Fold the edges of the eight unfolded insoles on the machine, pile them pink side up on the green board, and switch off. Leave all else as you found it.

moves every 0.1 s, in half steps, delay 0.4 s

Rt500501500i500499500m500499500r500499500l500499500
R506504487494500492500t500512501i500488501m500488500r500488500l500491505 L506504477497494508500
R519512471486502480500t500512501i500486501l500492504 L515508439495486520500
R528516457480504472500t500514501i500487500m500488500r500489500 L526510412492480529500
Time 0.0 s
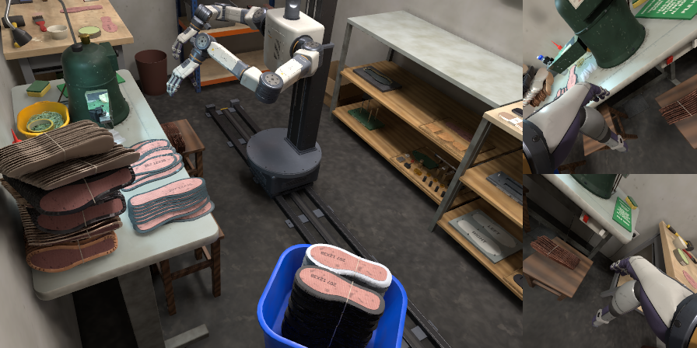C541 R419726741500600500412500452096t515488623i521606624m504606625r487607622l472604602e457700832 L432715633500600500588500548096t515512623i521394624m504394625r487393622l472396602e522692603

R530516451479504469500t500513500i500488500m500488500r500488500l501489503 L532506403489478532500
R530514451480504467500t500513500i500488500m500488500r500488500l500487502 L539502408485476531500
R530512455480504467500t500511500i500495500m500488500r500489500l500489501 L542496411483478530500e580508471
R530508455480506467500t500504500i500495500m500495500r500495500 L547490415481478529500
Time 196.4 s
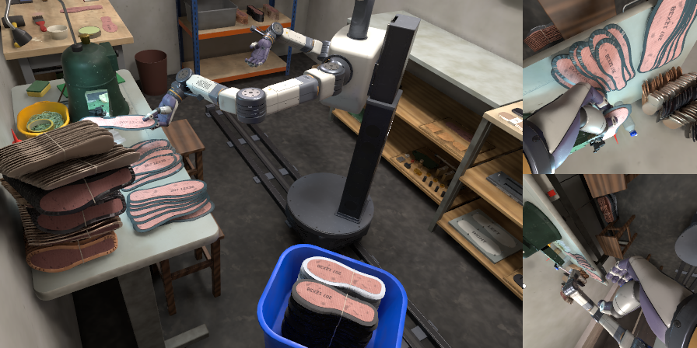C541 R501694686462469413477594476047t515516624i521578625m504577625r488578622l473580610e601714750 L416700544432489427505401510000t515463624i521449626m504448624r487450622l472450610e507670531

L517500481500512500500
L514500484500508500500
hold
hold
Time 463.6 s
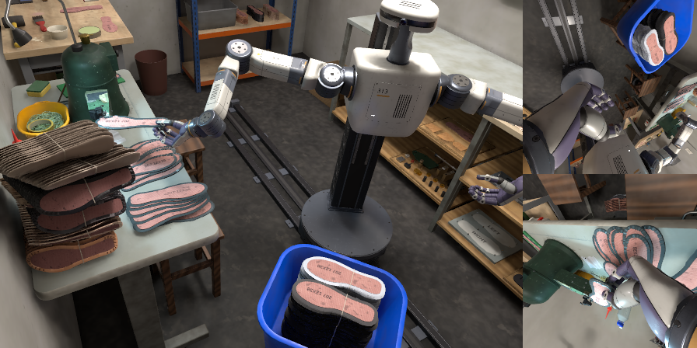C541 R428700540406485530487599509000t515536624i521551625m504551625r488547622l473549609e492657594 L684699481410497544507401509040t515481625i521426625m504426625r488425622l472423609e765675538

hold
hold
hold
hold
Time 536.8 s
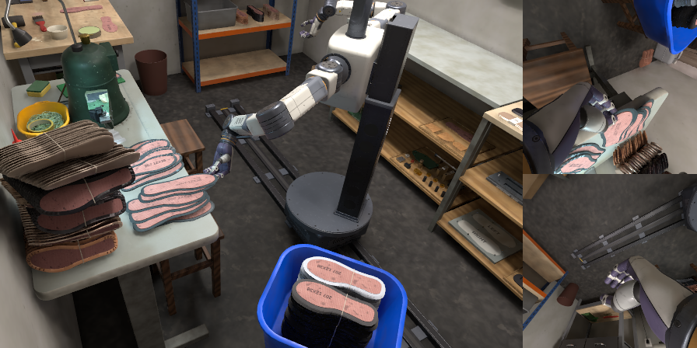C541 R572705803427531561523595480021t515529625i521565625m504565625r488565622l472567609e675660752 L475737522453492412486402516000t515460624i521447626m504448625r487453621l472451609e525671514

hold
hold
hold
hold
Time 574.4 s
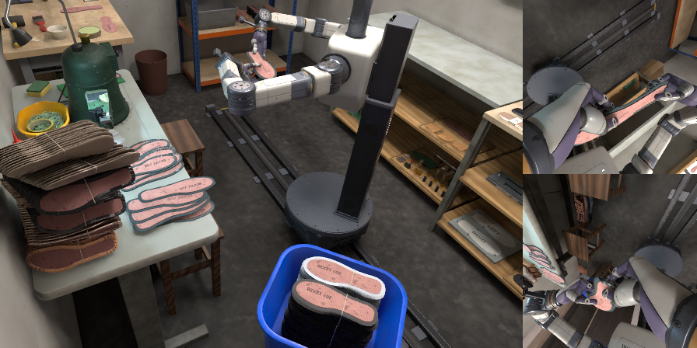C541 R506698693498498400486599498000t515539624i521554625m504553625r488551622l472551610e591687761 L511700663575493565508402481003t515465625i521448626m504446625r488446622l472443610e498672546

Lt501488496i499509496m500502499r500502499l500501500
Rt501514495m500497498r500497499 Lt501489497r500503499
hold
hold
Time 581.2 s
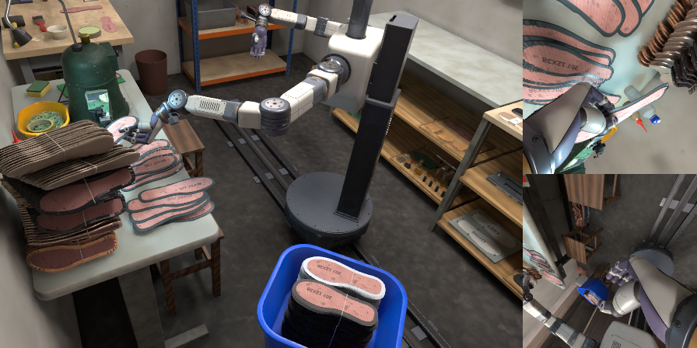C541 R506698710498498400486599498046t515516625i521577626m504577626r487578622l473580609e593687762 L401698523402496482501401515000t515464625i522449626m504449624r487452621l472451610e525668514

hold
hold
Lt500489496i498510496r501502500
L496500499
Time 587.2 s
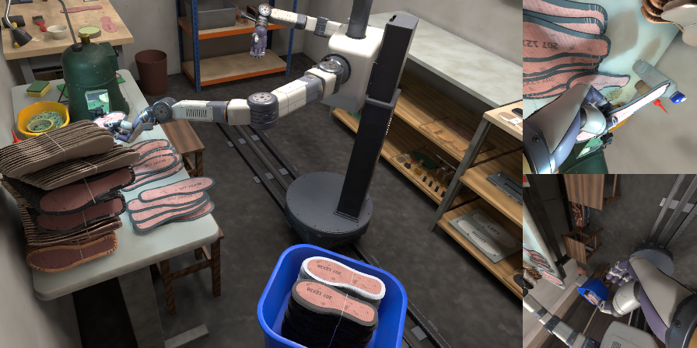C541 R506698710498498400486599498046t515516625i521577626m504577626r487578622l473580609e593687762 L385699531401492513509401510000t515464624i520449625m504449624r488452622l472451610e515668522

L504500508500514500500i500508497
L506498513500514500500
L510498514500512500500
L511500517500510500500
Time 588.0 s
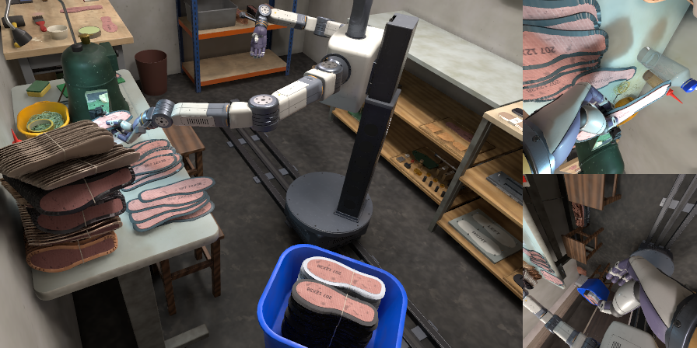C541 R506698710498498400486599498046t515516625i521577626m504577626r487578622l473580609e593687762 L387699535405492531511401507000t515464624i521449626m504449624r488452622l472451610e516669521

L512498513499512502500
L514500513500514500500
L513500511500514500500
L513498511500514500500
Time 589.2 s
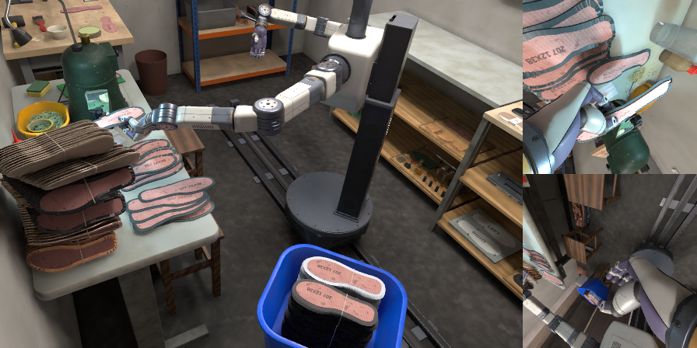C541 R506698710498498400486599498046t515516625i521577626m504577626r487578622l473580609e593687762 L394700543416492554513401505000t515464624i522449626m504449624r488452622l472451610e520671517

L520500505500510500500
L518500504500508500500
L512500502500506500500
hold
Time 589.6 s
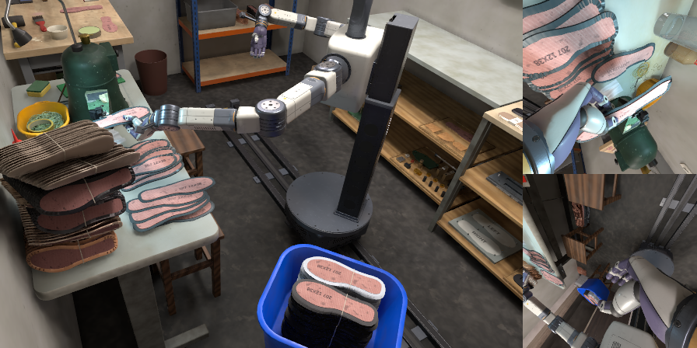C541 R506698710498498400486599498046t515516625i521577626m504577626r487578622l473580609e593687762 L398699544420492560513401504000t515464624i522449626m504449624r488452622l472451610e522670516

hold
L500502500
hold
hold
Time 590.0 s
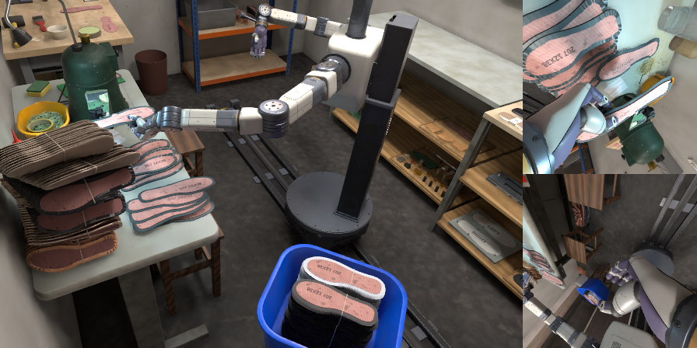C541 R506698710498498400486599498046t515516625i521577626m504577626r487578622l473580609e593687762 L401699545424492564513401503000t515464624i522449626m504449624r488452622l472451610e524670515

L518498496
R500500500500502500500 L539498492499498502500
R503500499 L557496494
L567494502
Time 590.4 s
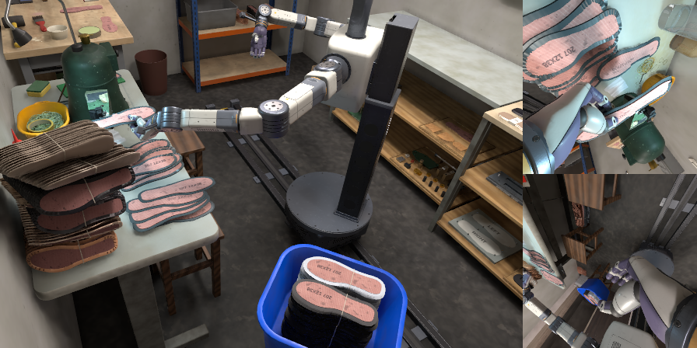C541 R506698710498498400486599498046t515516625i521577626m504577626r487578622l473580609e593687762 L401700545424492565513401503000t515464624i522449626m504449624r488452622l472451610e524670515

R503500499 L576492512
L581490522e571486466
R503500499500502500500e505494504 L581490535500506500500e566490470
L578490548500512500500e556494479
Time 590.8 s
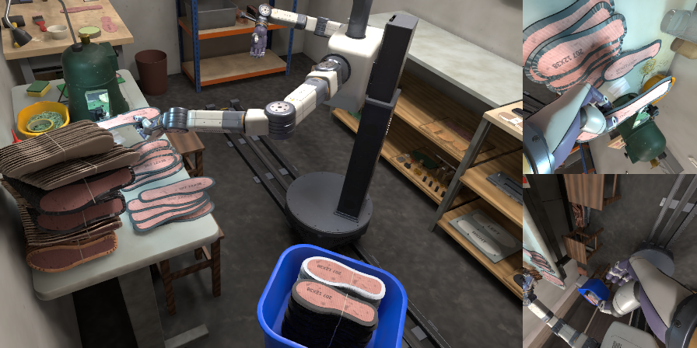C541 R506698710497498400486599498046t515516625i521577626m504577626r487578622l473580609e594687762 L408699544423491564514401503000t515464624i522449626m504449624r488452622l472451610e530669510

R503498499 L572496572500524500500
L568500596500534500500
R502500501500502500500 L563500611500542500500
R502500501 L562500613500542500500
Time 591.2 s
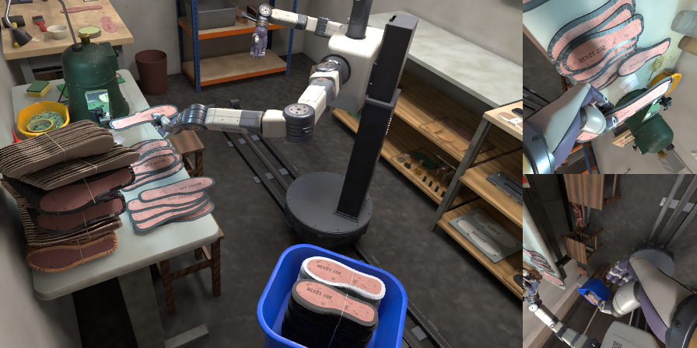C541 R507698710496498400486599498046t515516625i521577626m504577626r487578622l473580609e595686763 L425697549425492565514401503000t515464624i522449626m504449624r488452622l472451610e547665503

L566502614500544500500
R501498498 L570502615500544500500
R501500498 L571502614500544500500
R503500499500502500500 L572500614500544500500
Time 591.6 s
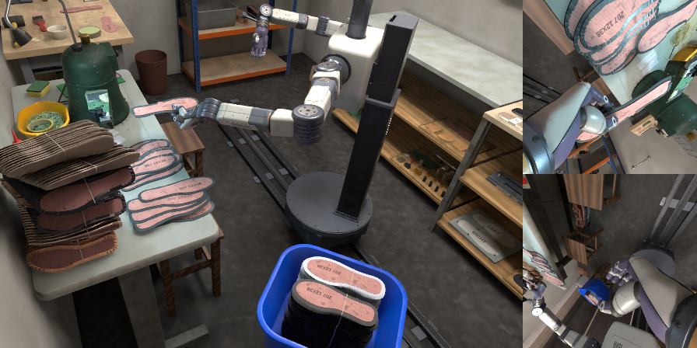C541 R507698710496498400486599499046t515516625i521577626m504577626r487578622l473580609e596686763 L439697569441492580514401500000t515464624i522449626m504449624r488452622l472451610e548665502

R503500499 L572500610500544500500
L574502609500546500500
R503500499 L576502609500546500500
L576502609500546500500
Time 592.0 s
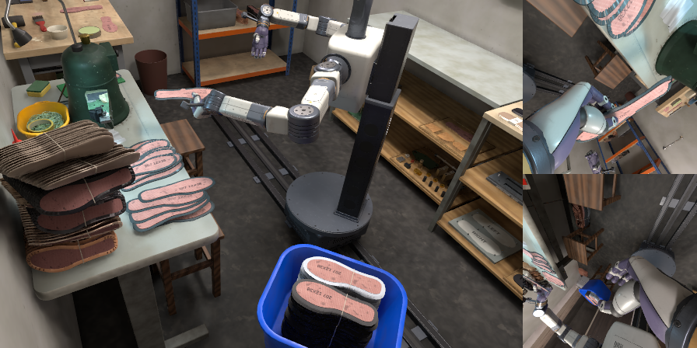C541 R507698709495498400486599499046t515516625i521577626m504577626r487578622l473580609e596686763 L454697592467492594514401496000t515464624i522449626m504449624r488452622l472451610e544666504

R503500499500502500500 L577502607500548500500
L579502608500550500500t500490497i499509496r500503498e425510546
L579500608500550500500e419506556
R502500501 L578500610500552500500e412506569
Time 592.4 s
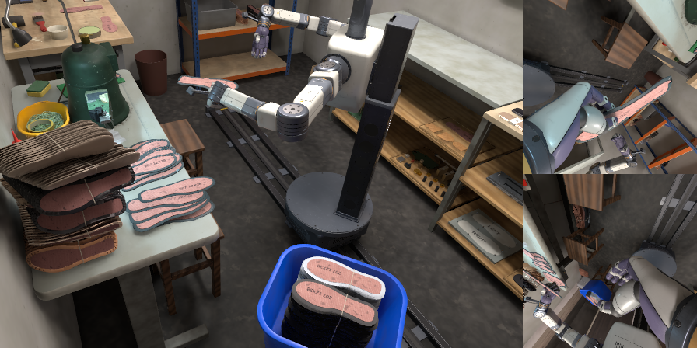C541 R508698709495498400486599499046t515516625i521577626m504577626r487578622l473580609e597686764 L471698614498492600512401492000t515464624i522449626m504449624r488452622l472451610e534668508

R503502499502502501500 L578502610500554500500e410514583
L576502611500556500500e405512602
R502498501 L572502610500558500500
R503498499 L566502603500556500500
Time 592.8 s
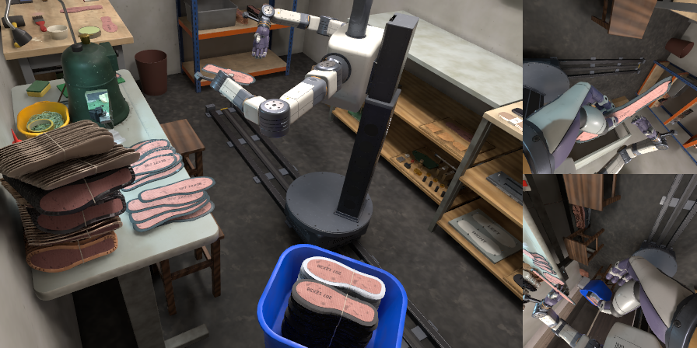C541 R508698709494498400486599499046t515516625i521577626m504577626r487578622l473580609e597685764 L486698633527492596509401489000t515464624i522449625m504449624r487453621l472451610e523669516

L542500568500536500500
hold
hold
L499500496
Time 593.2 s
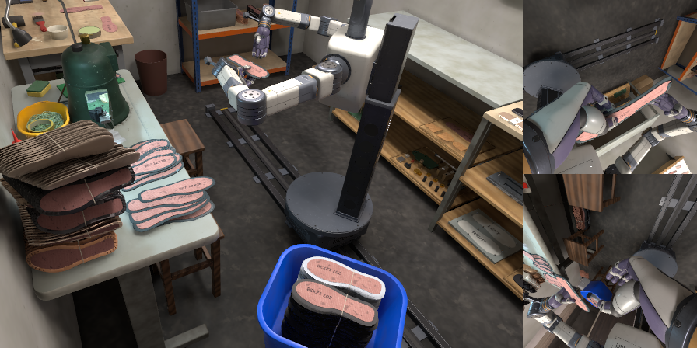C541 R508698709493499400486599500046t515516625i521577626m504577626r487578622l473580609e598686764 L504698657566492575503401486000t515464624i522449625m504449624r487453621l472451610e500673542

hold
R499502502
hold
R499500502
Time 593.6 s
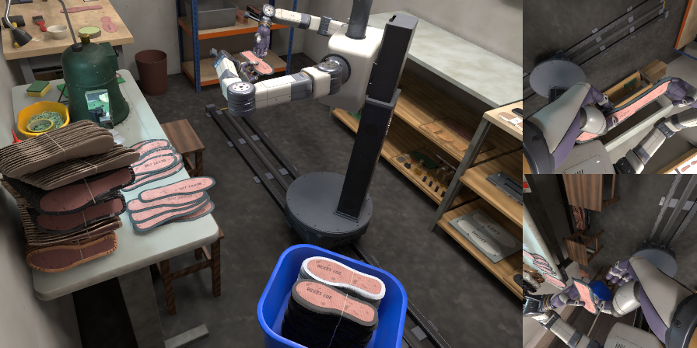C541 R508698708493499400486599500046t515516625i521577626m504577626r487578622l473580609e598686764 L508698662573492568502401486000t515464624i522449625m504449624r487453621l472451610e498673546

hold
hold
hold
hold
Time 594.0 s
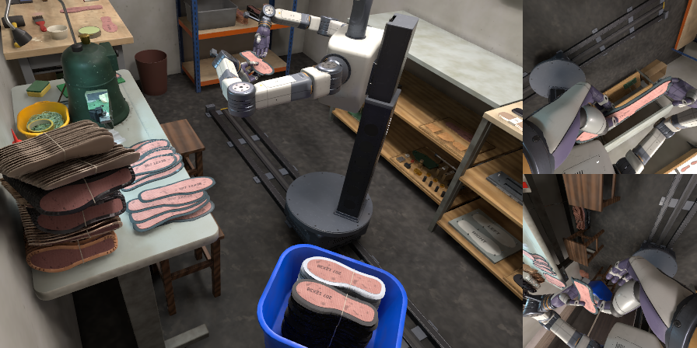C541 R508698709493499400486599500046t515516625i521577626m504577626r487578622l473580609e598686764 L508698663573492568502401486000t515464624i522449625m504449624r487453621l472451610e498673546

hold
hold
hold
hold
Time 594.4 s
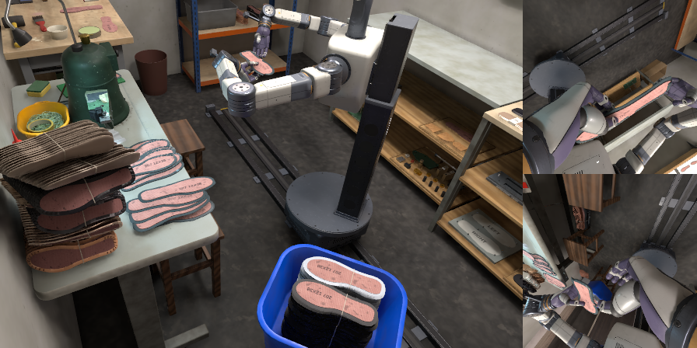C541 R508698709493499400486599500046t515516625i521577626m504577626r487578622l473580609e598686764 L508698663573492568502401486000t515464624i522449625m504449624r487453621l472451610e498673546

hold
hold
hold
hold
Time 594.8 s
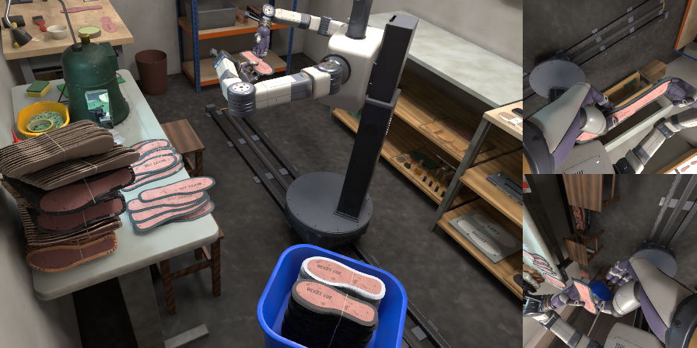C541 R508698709493499400486599500046t515516625i521577626m504577626r487578622l473580609e598686764 L508698663573492568502401486000t515464624i522449625m504449624r487453621l472451610e498673546

hold
Lt500488496r501502500
hold
L493498495500494500500
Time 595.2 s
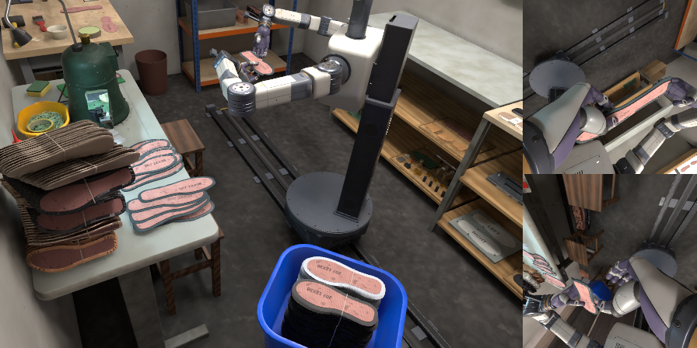C541 R508698709493499400486599500046t515516625i521577626m504577626r487578622l473580609e598686764 L508698663573492568502401486000t515464624i522449625m504449624r487453621l472451610e498673546

L476490479500474500500
L454484461500452500500
L442480448500442500500
L434482441500440500500
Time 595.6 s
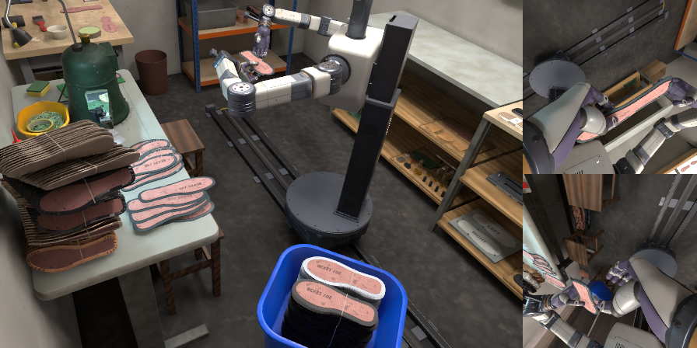C541 R508698709493499400486599500046t515516625i521577626m504577626r487578622l473580609e598686764 L508698663573492568502401486000t515464624i522449625m504449624r487453622l472451610e498673546

L424484433500438500500e563478422
L417488427498440499500
L412490418498442499500
L409492413500442500500
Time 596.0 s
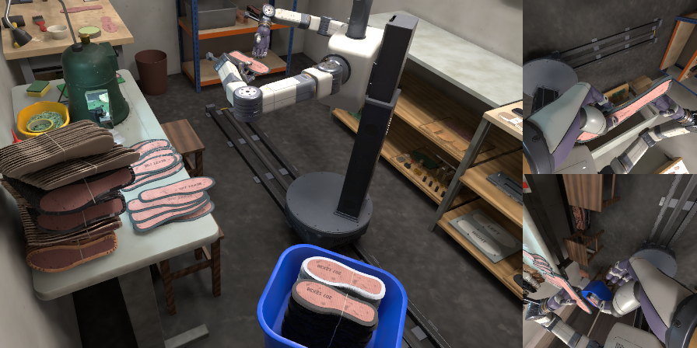C541 R508698709493499400486599500046t515516625i521577626m504577626r487578622l473580609e598686764 L500696657552492585506401487000t515464624i522449625m504449624r487453622l472451610e505671534

L409492409500444500500
L410494405500446500500
L413496402498448499500
L412498400498448499500
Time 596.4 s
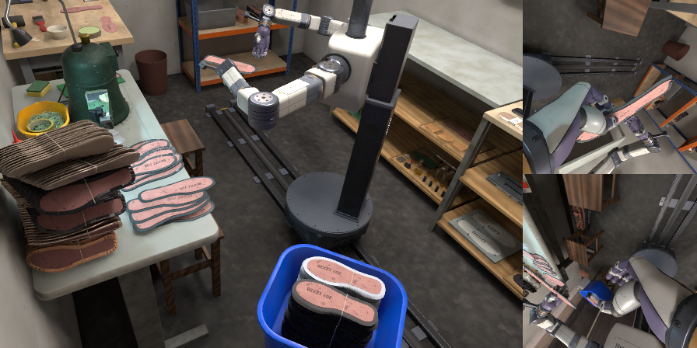C541 R508698709493499400486599500046t515516625i521577626m504577626r487578622l473580609e598686764 L482693643513493599510401491000t515464624i522449625m504449624r487453622l472451610e517668520

L415500398500450500500
L418500395500452500500
L419502391500454500500
L423502393500456500500
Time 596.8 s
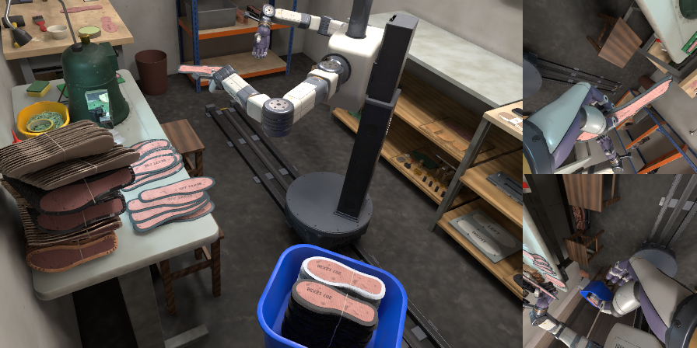C541 R508698709493499400486599500046t515516625i521577626m504577626r487578622l473580609e598686764 L460692621472493596513401497000t515464624i522449625m504449624r487453622l472451610e530667511

L424504391498454499500r501503498
L426504390498454499500
L429504388500456500500
L433506388500456500500
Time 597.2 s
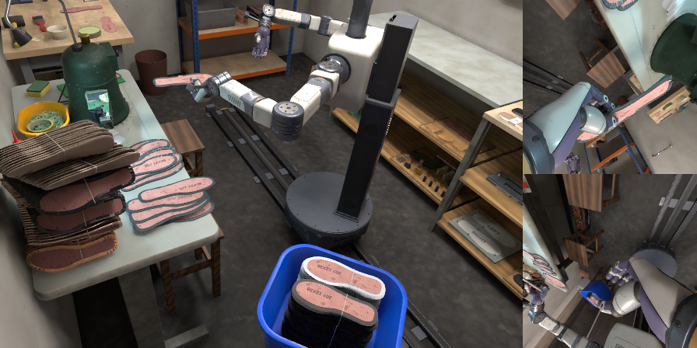C541 R508698709493499400486599500046t515516625i521577626m504577626r487578622l473580609e598686764 L445692603446493584513401500000t515464624i522449625m504449624r487453622l472451610e535667508

L434508386500456500500
L436508385498456499500
L440508386500456500500
L441510384500456500500
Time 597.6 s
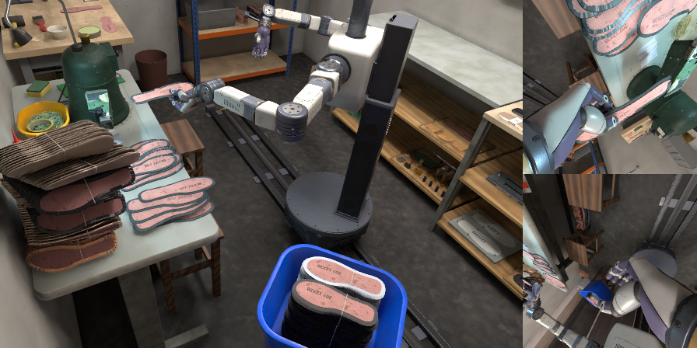C541 R508698709493499400486599500046t515516625i521577626m504577626r487578622l473580609e598686764 L427693577421494561512401505000t515464624i522449625m504449624r488453622l472451610e537667507

L444512381501454498500
L444514381499454497500t501489496i498509496r500502499
L447514380501454498500
L454514395500460500500
